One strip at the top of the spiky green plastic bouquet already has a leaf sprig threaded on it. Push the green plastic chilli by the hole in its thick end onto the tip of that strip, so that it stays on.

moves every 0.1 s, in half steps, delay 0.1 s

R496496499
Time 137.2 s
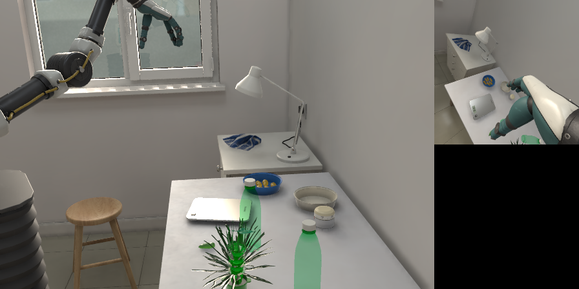C518 R449533609500600500586500551096t515488623i521606624m504606625r487607622l472604602e392544560

Rm500498500
Ri498500500m500481499r500489501l500498501
Ri496500500m500456485r500458494l502476507
R496498501i495500500m502445462r502437467l506446496
Rm502460456r503450448l507439468
Ri498500500l505462455
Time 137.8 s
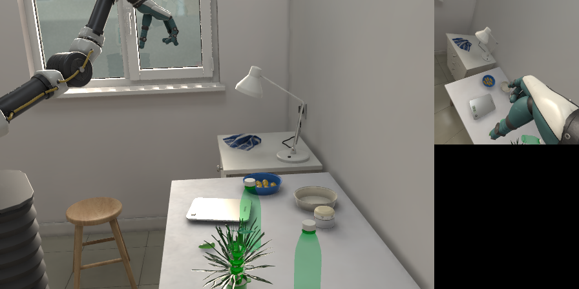C518 R449533609500600500586500551073t515488623i516605624m505547590r489543590l477549597e392544560

Rl501489465
Rm500499494l500500486
Rt500501500i500499500m500500495r500501495l500501494
R503506497500504500500t500512501i500489501
R514522493501512502500t500514501i500487501
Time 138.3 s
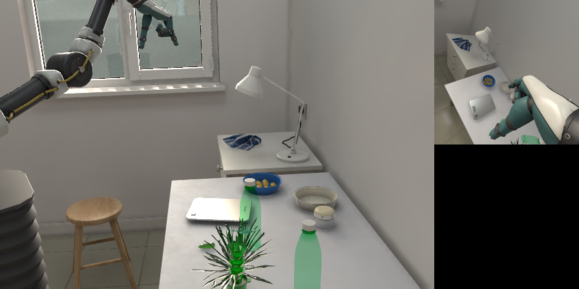C518 R450534608499600500587500549060t515495624i516598625m506544574r490540567l478539560e392544560

R532544489501522504500t500515501i500485501
R545562482501532504500t500513500i500486500
R548574479501536504500i500493500
R542578476501538504500t500510500i500491500m500500499r500500499l500501499
R537580474501538502500t500505500i500496500m501500500
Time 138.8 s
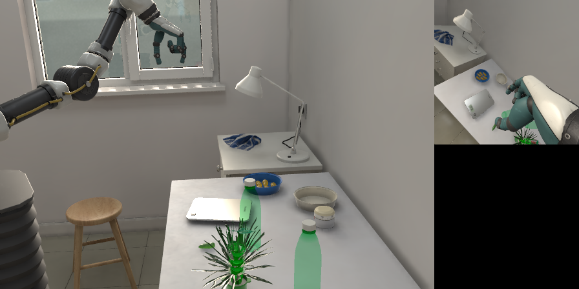C518 R460550604496600502597503525037t515511624i516582625m506544574r490540566l478539560e395556561

R533578473501538502500t500505500i500494500
R527580473500538500500t501516498i501484498m500500498r500500498l501500498
R522578473500538500500t500504500i500495500m499500500r499500500l501500500
R517582475500538500500t499496500i499505500m500500501r500500501
R513580472500538500500t499491501i499510501
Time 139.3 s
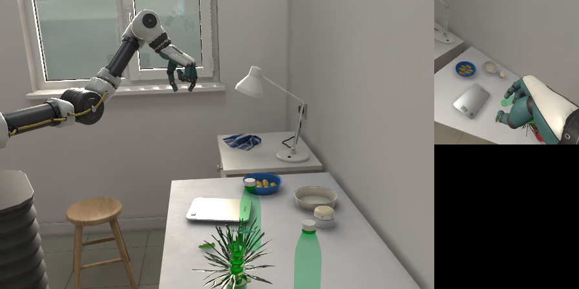C518 R468573597497600505599504488027t515518624i515576625m506543574r490540566l479539559e396573561

R509580471499538498500l500500501
R509580471499538498500
R506580470501538497500
R506582468501538497500
R503582467501538496500
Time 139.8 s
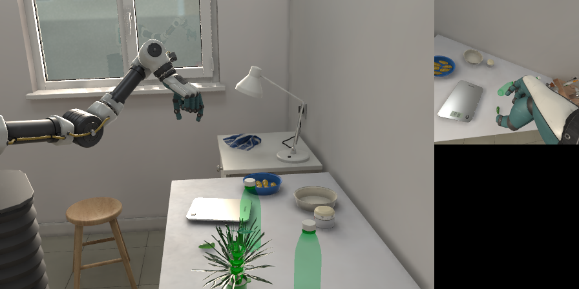C518 R471592589500600506591503459032t515514625i515579626m507544574r490540566l479539560e394588559

R504584464501538496500
R504584464502538495500
R505586462502536495500
R507590459502538495500
R509590459502538495500
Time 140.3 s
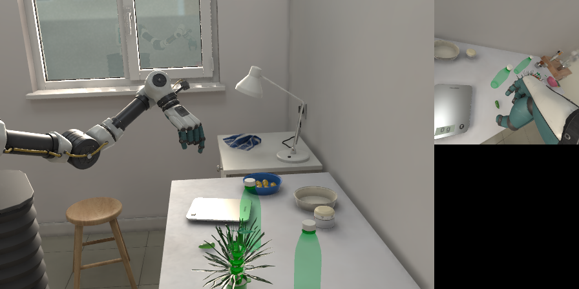C518 R473615580506600507572500431032t515514625i515579626m507544574r490540566l479539560e391603555

R509590459502538495500
R507592459502536493500
R506596457502536493500
R506596457504536492500
R505594456504538492500
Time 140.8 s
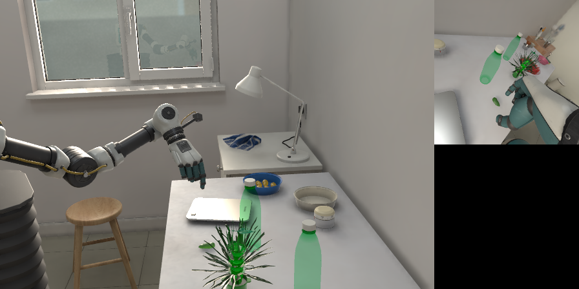C518 R476640569514599506546499411032t515514625i515579626m507544574r490540566l479539560e391613548

R503594456505538490500
R501592455505536490500
R497590456505536490500
R495576462503532490500
R492560467502526493500
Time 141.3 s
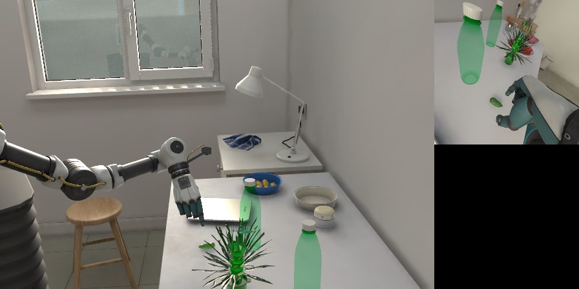C518 R477666557525597503514500401032t515514625i515579626m507544574r490540566l479539560e391619541

R494534479501516496500
hold
hold
hold
R496496501
R496496501
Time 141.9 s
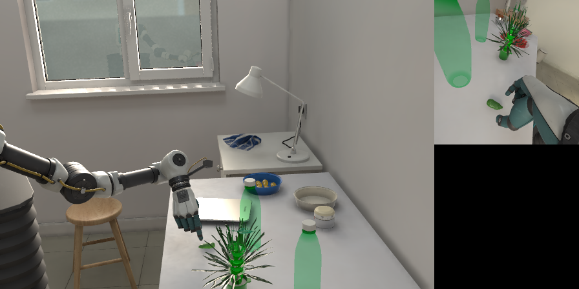C518 R476669555526597502509500400032t515514625i515579626m507544574r490540566l479539560e392620540

R494494502
R494492502
hold
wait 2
R506510498500502500500t500507500i500495500
R516522496
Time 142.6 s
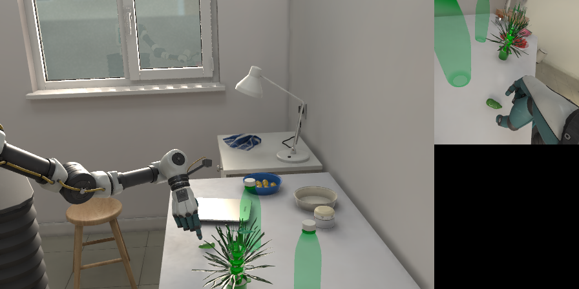C518 R476669555526597502509500400032t515514625i515579626m507544574r490540566l479539560e392619540

R523530494500502500500t500506500i500495500
R522530496502502499500
R514526497t501508499i501491499m500500498r500500499l500500499
R504520499500502500500t500503499i500496499m499500500r500499500l500499500
R498516501t501510498i501490498m500500498r500500498l500500498
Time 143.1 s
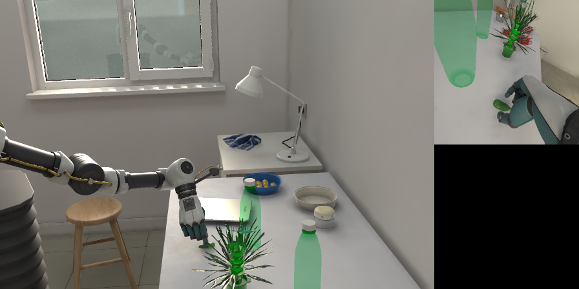C518 R481677554526597502507500400015t515526624i516568625m506543573r490540566l479539559e399611541

R498514501t499497500i499502500m500500501r500500501l500500501
Rt500496501r500500501
R497498499i499505501
hold
Rt500506500i500497500
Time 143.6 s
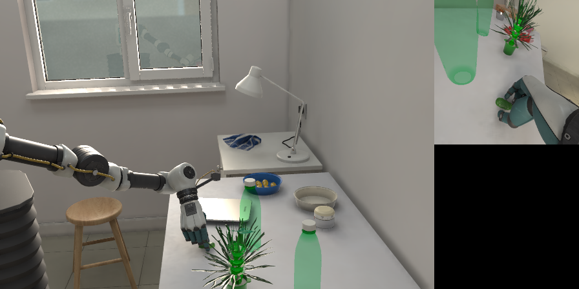C518 R482680554526597502506500400018t515523624i515570625m506543574r490540566l478539560e401608542

R496496499i500496500
Rt500506500i500496500
Rt500505500i500496500
Rt500504500i500496500
Rt499504500i500496500
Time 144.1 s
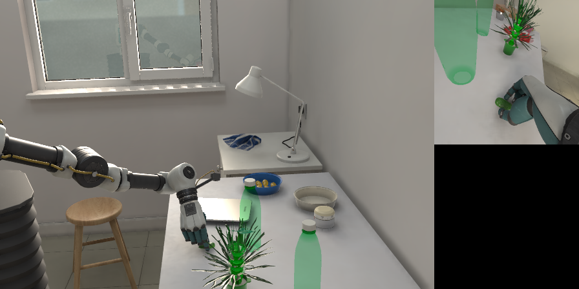C518 R481680554526597502506500400009t516531625i515565625m506543574r490540566l478539560e400609542

Rt500501500i500499500
Rt500508497i501493498m500500499r500500498l501500499
Rt501516494i502485495m500500497r500500497l501500497
Rt502520493i503481494r500500497
Ri503482494m500500497r500500497l501500497
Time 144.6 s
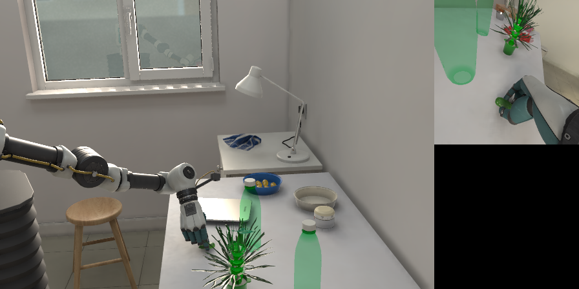C518 R481680554526597502506500400005t516533624i515563625m506544572r490540564l479539558e400609542

Ri503482494m500500497r500500497l501500497
Rm500500497r500500497
Rm500500497r500500497l500500498
hold
Rm500500497r500501497l500500498
R498484501
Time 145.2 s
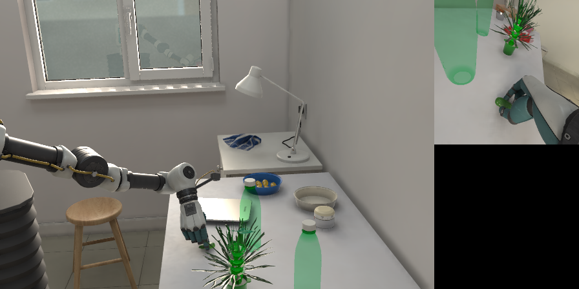C518 R481680554526597502506500400005t516533624i515563625m507544567r491540559l479539554e400609542

R497472499m500500497l500501498
R500460494496494501500
R502458489489488506500m500501498r499501499
R508452482482480509500
R511450477479476512500m500501499r499501499l500501499
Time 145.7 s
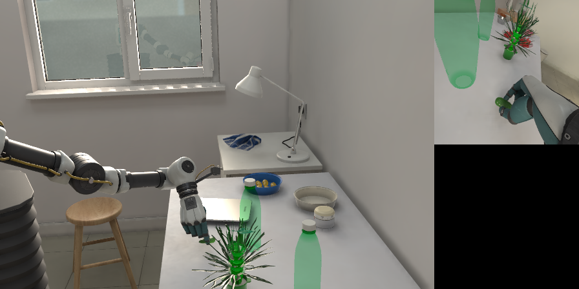C518 R482672552523597499512496401005t516533624i515563625m507544564r490541557l479540552e398613540

R509450471476474515500
R509448471476474515500
R507448472473476514500r500502499l500501500
R507448472473476514500
R507450472474474516500
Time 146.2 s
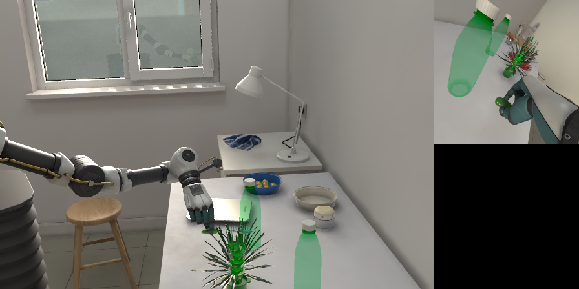C518 R485659544511597479538477410006t516533624i515563625m507545563r490543556l478542551e399614538

R505450473474474516500
R505450473474474516500
R505450473475476513500
R506450475475474513500
R506450475473474514500
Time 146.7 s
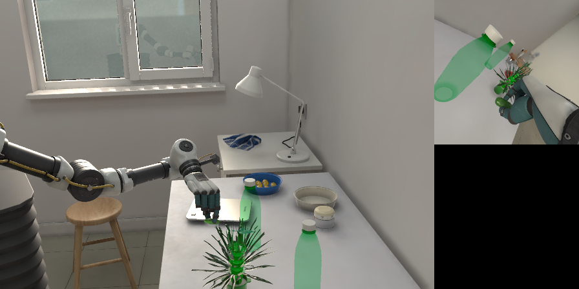C518 R487648536506592462558466426006t516533624i515563625m507545563r490543556l478542551e398617535

R506450476474474516500
R506448476476474515500
R506450475475474513500
R506450475475474513500
R507450472473474514500
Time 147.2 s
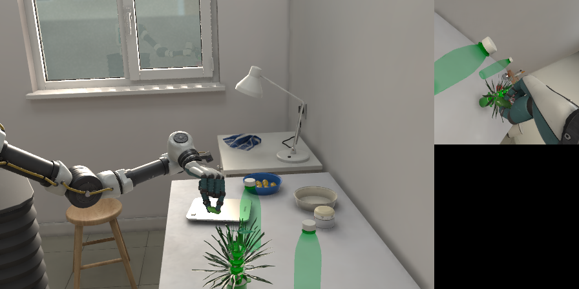C518 R489635529505582443578461450006t516533624i515563625m507545563r490543556l478542551e398621532

R507450472473474514500
R506456470473474514500
R506456468475474513500
R506458464473474514500
R507462461474474516500
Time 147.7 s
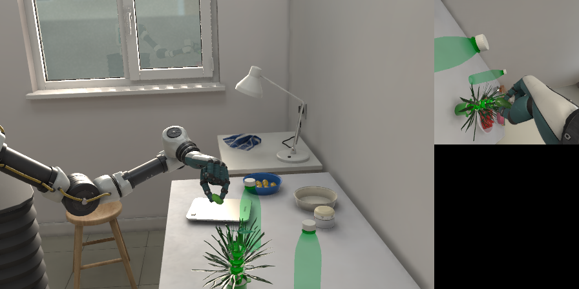C518 R492623520511567426592465482006t516533624i515563625m507545563r490543556l478542551e397625526

R509466459474474516500
R508472457473476514500
R507476455473476514500
R509482454473476514500
R510486452473476514500
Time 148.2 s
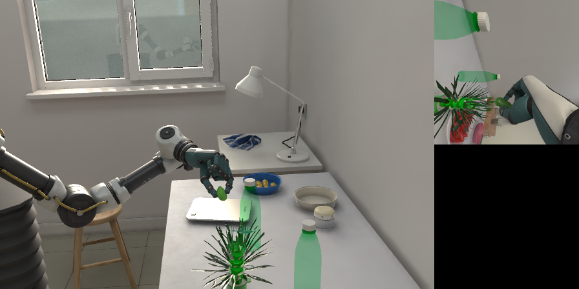C518 R495616509519552417597475507006t516533624i515563625m507545563r490543556l478542551e397629517

R512492449474476516500
R512494449474476516500
R512496449471476515500
R512500449471476515500
R510500452473478514500
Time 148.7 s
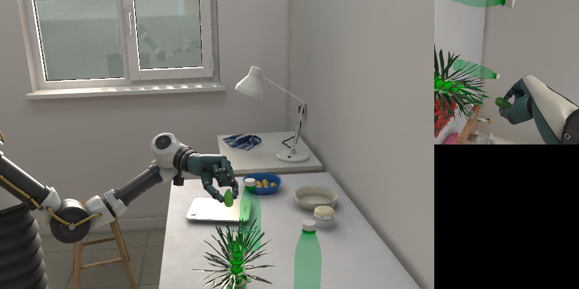C518 R499615496532534412595494532006t516533624i515563625m507545563r490543556l478542551e396633503

R508498463478480510500
R504500475484486508500
R500510487491492503500
R496520495
R496520499500500500500
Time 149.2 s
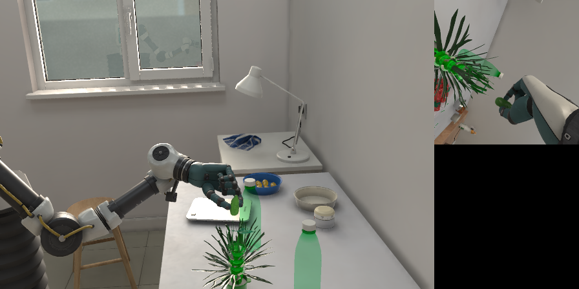C518 R501617488541524412590506544006t516533624i515563625m507545563r490543556l478542551e394635494

R496512501
R498504501
hold
hold
R496496501
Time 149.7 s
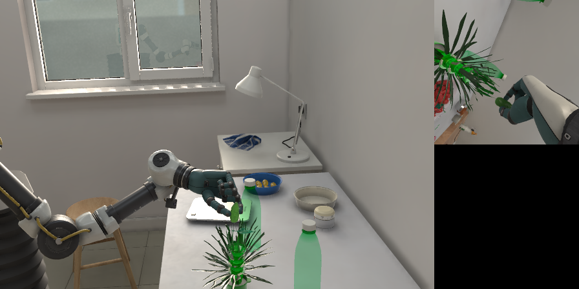C518 R501620488541524412590506544006t516533624i515563625m507545563r490543556l478542551e393635494

hold
R497498503
R495502504
R495506504
R495506504
R496506501
R496504501
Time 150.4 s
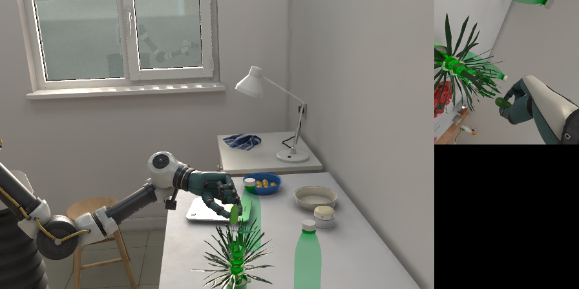C518 R501621489541524412590506544006t516533624i515563625m507545563r490543556l478542551e392636494

R497502499
R498502501
R496504501
R496504501
R496504499
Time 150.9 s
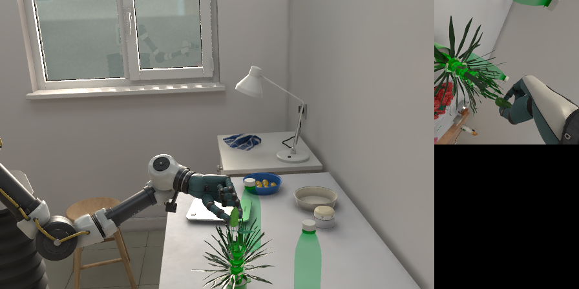C518 R500623489541524412590506544006t516533624i515563625m507545563r490543556l478542551e392637494

R497502499
R498504501
R496502501
R496502501
R496500501
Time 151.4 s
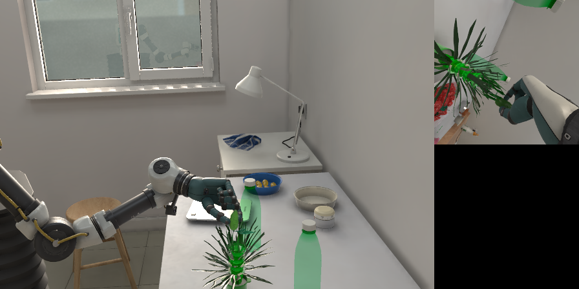C518 R500625489541524412590506544006t516533624i515563625m507545563r490543556l478542551e391637494

hold
hold
hold
hold
hold
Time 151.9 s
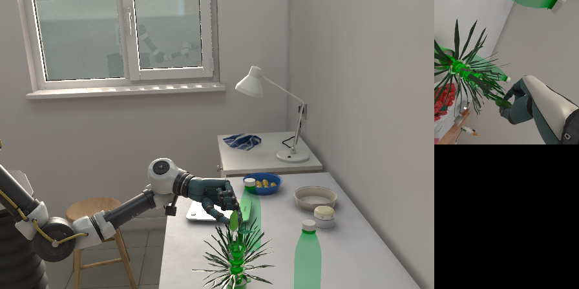C518 R500625489541524412590506544006t515533624i515563625m507545563r490543556l478542551e391637494

hold
hold
hold
Rt502513496i502486495
Rt501505499i501495499
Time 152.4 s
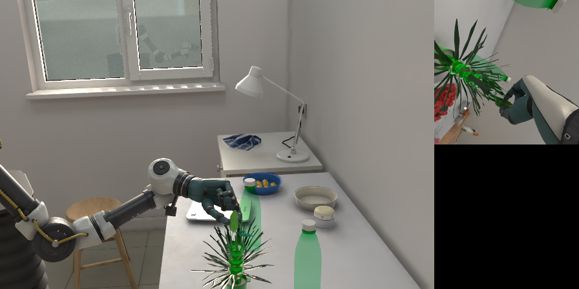C518 R500626489541524412590506544006t515533624i515563625m507545563r490543556l478542551e391637494

Rt500499500i500501500
R496494501t500497500i500503500
R494494506t500495500i500505500
R492492513t500484500i500515500m500498503r500498504l501498503
R487490524t500486500i500512500m500499506l500499503
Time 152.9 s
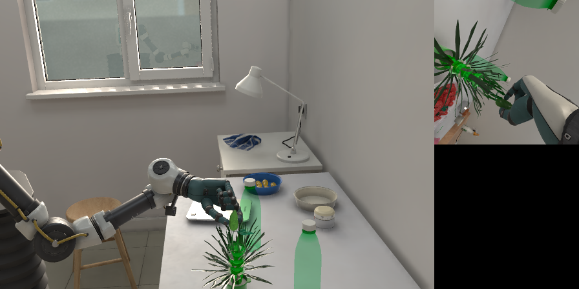C518 R500626490541524412590506544013t515528624i515568625m507545563r490543556l478542551e391637495

R482486534i500507500m500501507r500498507l500499504
R479480542m500500506r500500504l500499502
R476474547m499500505r500500502l501498504
R472468552m499499504r500500502
R471466555r500500502
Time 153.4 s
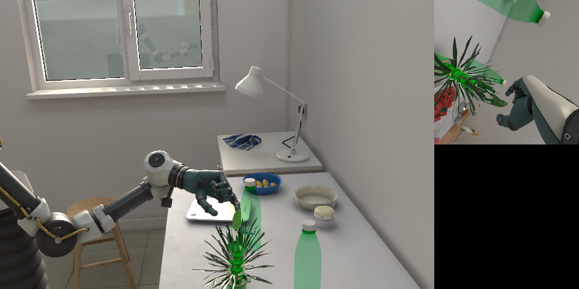C518 R496622499541524412590506544030t515516624i515578625m506544573r490541563l478539557e389638505

R474468547m500500501r500500502l500500502
R482476534r500500502
R489486517
Rr500499501
hold
